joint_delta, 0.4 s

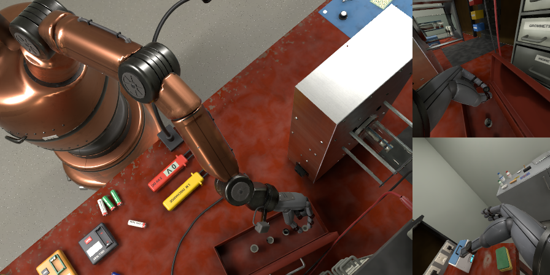R joints -8 34 -6 141 -6 -79 79, 504 -80 326, 68 73 0, 73 -68 -11, 81, tips 13 -10 103, 18 89 104, 3 90 105, -11 90 102. L joints 63 57 14 62 65 -33 -14, 406 784 101, 55 34 -76, 52 -85 0, 4, tips 13 -27 104, 14 -50 106, 5 -37 56, -8 -35 50. Torso joints 176. Camera 541 716 1102, -32 -17 -93, -9 98 -15

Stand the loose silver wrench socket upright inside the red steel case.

L497541496451500512490496t502494499i501506498m500500501r500500500
